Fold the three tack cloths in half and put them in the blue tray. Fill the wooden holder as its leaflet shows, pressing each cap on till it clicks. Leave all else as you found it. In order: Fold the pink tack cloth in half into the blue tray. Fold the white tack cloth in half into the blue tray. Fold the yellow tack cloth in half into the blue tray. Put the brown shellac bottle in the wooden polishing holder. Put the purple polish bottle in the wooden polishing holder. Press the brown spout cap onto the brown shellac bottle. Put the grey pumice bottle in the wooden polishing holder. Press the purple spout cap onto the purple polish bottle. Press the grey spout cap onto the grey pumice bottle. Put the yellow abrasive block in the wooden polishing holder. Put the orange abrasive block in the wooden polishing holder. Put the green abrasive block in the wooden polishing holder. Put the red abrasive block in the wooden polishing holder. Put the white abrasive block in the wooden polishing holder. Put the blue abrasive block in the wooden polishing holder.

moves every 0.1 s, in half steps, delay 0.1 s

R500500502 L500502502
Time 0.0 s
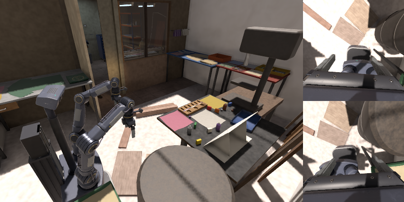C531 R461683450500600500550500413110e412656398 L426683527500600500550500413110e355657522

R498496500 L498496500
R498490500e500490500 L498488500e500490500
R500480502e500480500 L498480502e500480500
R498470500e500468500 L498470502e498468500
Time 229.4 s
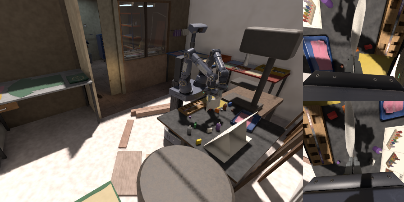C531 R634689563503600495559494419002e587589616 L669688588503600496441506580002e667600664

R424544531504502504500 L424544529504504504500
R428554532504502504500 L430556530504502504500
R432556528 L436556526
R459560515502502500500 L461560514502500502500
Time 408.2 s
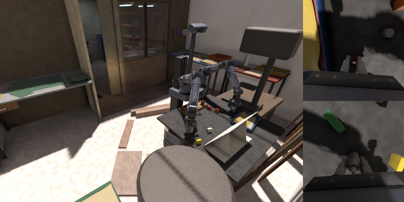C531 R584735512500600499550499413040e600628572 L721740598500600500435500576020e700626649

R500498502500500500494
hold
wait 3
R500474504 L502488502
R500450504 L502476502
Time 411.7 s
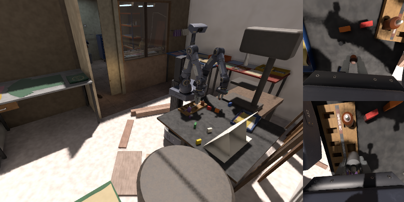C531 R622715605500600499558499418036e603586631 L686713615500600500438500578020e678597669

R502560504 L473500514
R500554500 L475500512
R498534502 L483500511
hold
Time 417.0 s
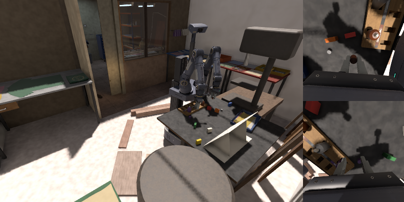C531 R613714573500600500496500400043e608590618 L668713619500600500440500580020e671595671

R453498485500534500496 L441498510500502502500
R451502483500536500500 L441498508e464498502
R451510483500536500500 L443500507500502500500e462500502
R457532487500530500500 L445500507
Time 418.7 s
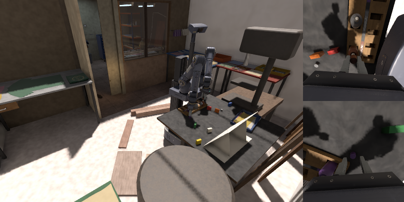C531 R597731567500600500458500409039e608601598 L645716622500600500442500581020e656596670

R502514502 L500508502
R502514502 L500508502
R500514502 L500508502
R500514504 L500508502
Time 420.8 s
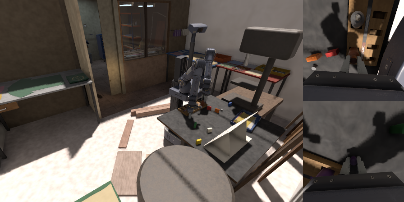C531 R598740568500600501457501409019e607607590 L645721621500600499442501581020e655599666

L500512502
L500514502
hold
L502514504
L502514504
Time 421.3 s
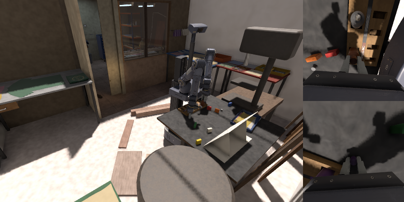C531 R598740568500600501457501409019e607607590 L645721621500600499442500581020e655599666

L502516504
hold
hold
hold
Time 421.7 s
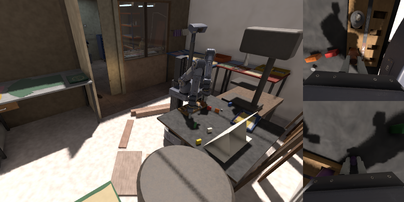C531 R598740568500600501457501409019e607607590 L645722621500600499442500581020e655599666

L500510502
hold
L500506502
L500502502
L502500502
L502496504
L500492504
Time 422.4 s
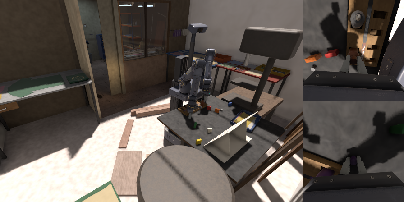C531 R598740567500600501458501409019e607607590 L645722621500600500442500581020e655599666

L500490502
L500492502
hold
hold
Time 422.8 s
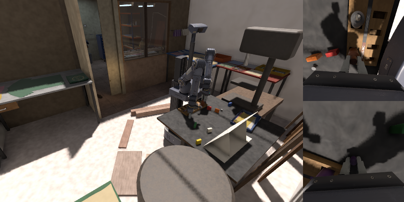C531 R598740568500600501458501409019e607607590 L645721621500600499442500581020e655599666

hold
L500502502
L500506502
L500506502
L500506504500500500516
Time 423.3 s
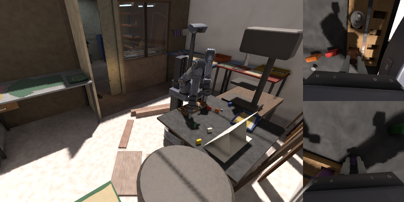C531 R598740568500600501457501409019e607607590 L645722621500600500442500581020e655599666

hold
hold
hold
hold
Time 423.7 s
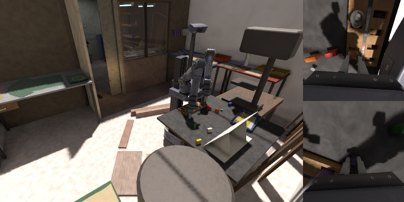C531 R598740568500600501457501409019e607607590 L645722621500600500442500581036e655599666

hold
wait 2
R500486502 L500478502
R500474504 L500456502
R500466504 L504448500
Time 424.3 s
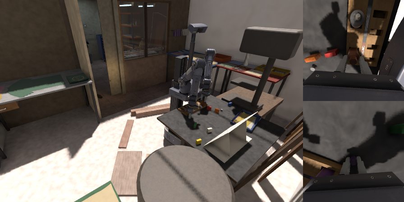C531 R598739567500600501458501409019e608605592 L645720621500600500442500581036e656597668

R500466502 L510456499
R502464500 L525472491500496500500
R502462502e512478533 L541488483500492500500
R500460504e510478535 L554498477500490500500
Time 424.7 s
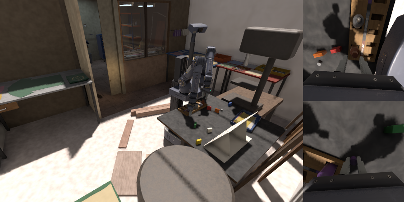C531 R598732568500600501457501410019e608602597 L647712620500600499441500581036e659595672

R500458502e504478534 L558500476500490500500
R500458502e498476536 L560500476500490500500
R500456504 L562498474500490500500
R502456508 L564498472500490500500e523510483
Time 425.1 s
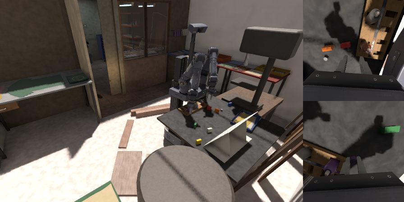C531 R598723568500600501458501409019e608596606 L660712614500600500434500576036e666597668

R503458514 L566498472498490500500
R503464524 L564500472498488500500
R502468532 L566500472500488500500
R504478538 L566500472500488500500
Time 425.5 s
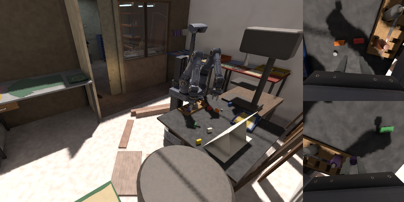C531 R598715571500600501457501410019e605591615 L674712608500600500429500570036e672600664

R503486542 L568502472500488500500
R503492542 L564510472498490500500
R503496542 L558520476498490500500
R503498542 L543536481
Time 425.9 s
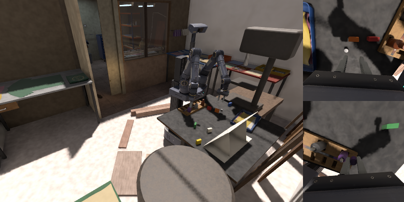C531 R599713578500600501457501410019e603588621 L686713602499600500424500565036e677603661

R504500540 L527548488500496498500
R504500538 L510554497
R504500536 L504554500
R502508526 L500552504
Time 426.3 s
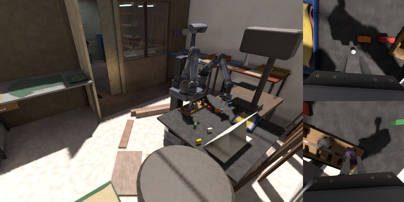C531 R600713586500600501457501410019e602587626 L693722599500600500422500562036e680609655

R501516514 L498544502e497524478
R500512506 L500524502e497514486
L500508502e498506494
Le500502500
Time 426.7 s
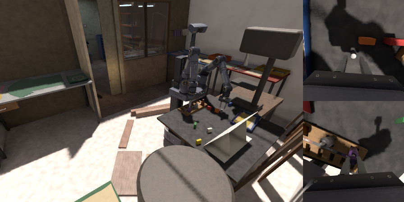C531 R600715589500600501458501409019e602587625 L693731599500600500422500562036e680614650

hold
hold
R500502502 L500504502
R500506504 L500510502
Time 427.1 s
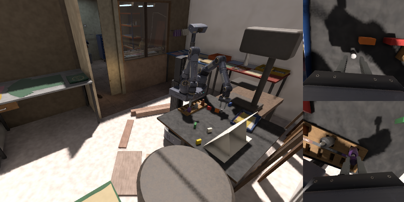C531 R600715589500600501457501410019e602587625 L693732599500600500422500562036e680615650

R500508504 L500512502
R500506502 L500512502
R500506502 L502512502
R500506502 L502512502
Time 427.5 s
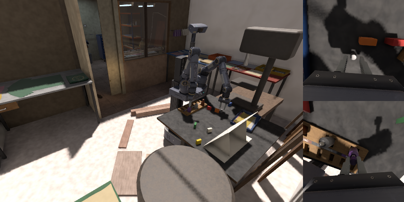C531 R600717589500600501457501410019e602588623 L692734599500600500422500562036e680616649

R500508504 L500512502
R500508504 L500512504
R500508502 L500514504
R500508502 L500512502
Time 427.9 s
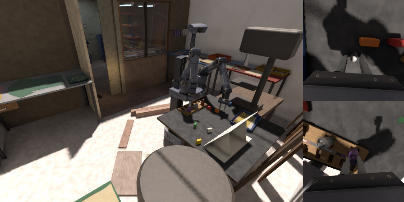C531 R600719589500600501458501409019e603589620 L693737599500600500422500562036e681618647

R500508502 L500512502
R500506504 L500510502
L500508504
R500500502
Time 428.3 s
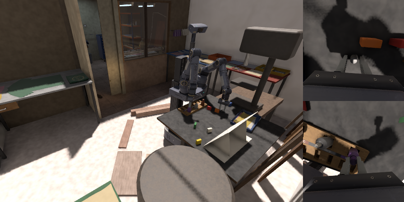C531 R600721589500600501457501409019e603589619 L693740599500600500422500562036e681619647

hold
hold
R500500502 L500498502500498500464
R500502502
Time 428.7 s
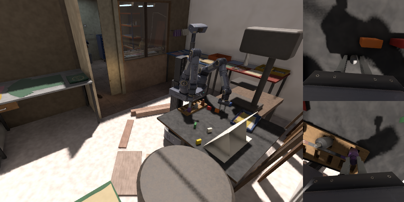C531 R600721589500600501457501409019e603589618 L693740599500600500422500562036e681620646

R500504502
R500506502
R500508502
R500510502
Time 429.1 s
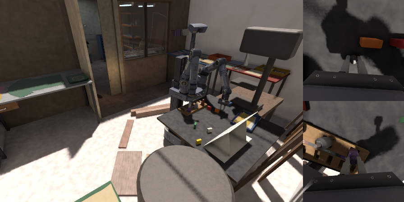C531 R600721589500600501457501410019e603590618 L693740599500600500421500561021e681620646

R500512502
R500512504
R500512504
R500512504
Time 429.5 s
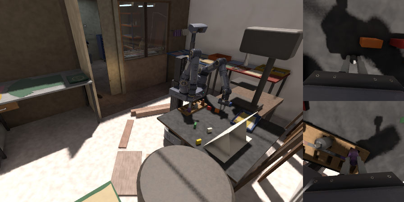C531 R600722589500600501458501409020e603590616 L693740599500600500421500562020e681620646

hold
hold
R498504504
R498500504500500500510
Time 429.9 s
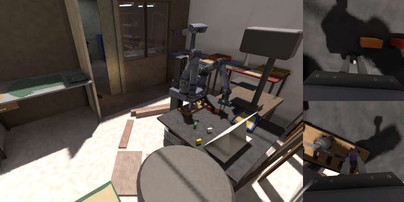C531 R600722589500600500458500409020e603590616 L693740599500600500421500562020e681620646

R500498504
hold
hold
R498496502
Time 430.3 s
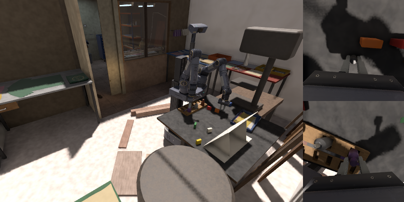C531 R600722589500600500458500409030e603590616 L693740599500600500421500562020e681620646

R500486502
R500474502e506488530
R500466504e504486540
R500468504e498488538
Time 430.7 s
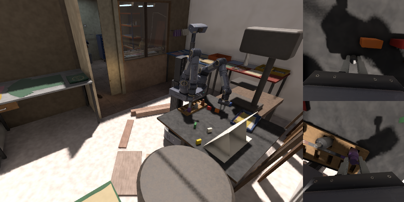C531 R600720589500600500457500409030e603589620 L693740599500600500421500562020e681620646

R500480502e497492522
Re500498508
R500498502
hold
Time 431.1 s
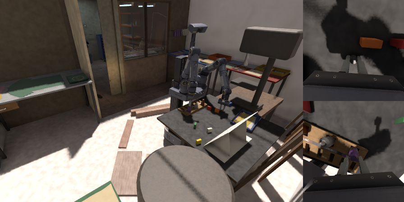C531 R600716589500600500457500409030e602587625 L693740599500600500421500562020e681620646

R500498502500500500470
hold
hold
hold
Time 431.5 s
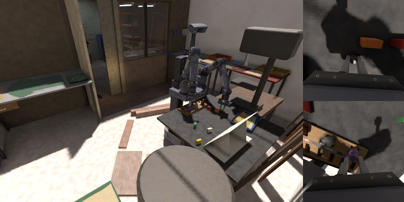C531 R600716589500600501457501410015e602587625 L693740599500600500421500562020e681620646

hold
hold
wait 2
R500502504
R500504504
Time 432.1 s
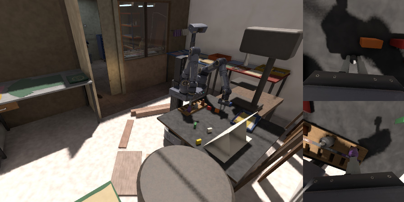C531 R600716589500600501457501409000e603587625 L693740599500600500421500562020e681620646

R500504502
R500504502
R500506502
R500506502
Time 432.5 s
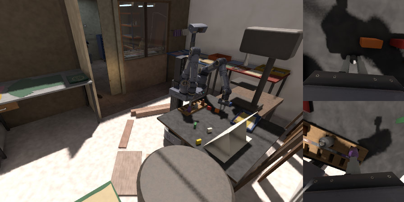C531 R600717589500600501457501409000e603588623 L693740599500600500421500562020e681620646

R500506502
R500508502
R500512502
R500514502
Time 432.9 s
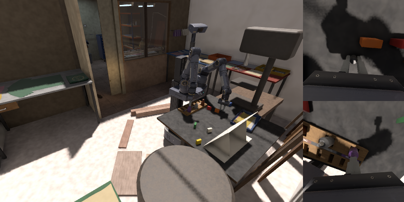C531 R600717589500600501457501410000e603588623 L693740599500600500421500562020e681620646

R500514502
R500516502
R500518502
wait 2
R500510502
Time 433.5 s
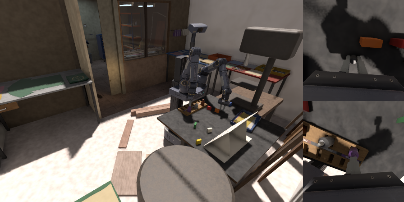C531 R600717590500600501457501410000e603588622 L693740599500600500421500562020e681620646

R500504502
R500496502
R500490502498500500532
R500490504
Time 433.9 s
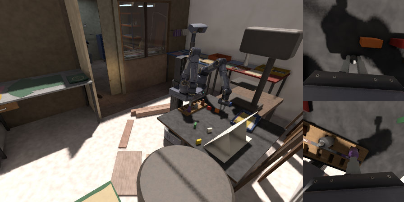C531 R600717589500600501458501409000e603588624 L693740599500600500421500562020e681620646

R500494504
hold
hold
hold
